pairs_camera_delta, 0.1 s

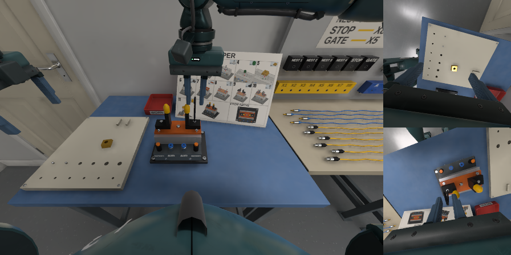R 9 -76 346, 0 72 69, -100 -5 5, 24. L -385 -37 314, 0 73 69, -1 -69 73, 110. Base. Head 0 43. Camera 1246, 0 -73 -68

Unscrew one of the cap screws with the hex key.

R: position x=+0 y=+0 z=+0 grip=-22 | base forward=+0 left=+0 turn_left=+0.0
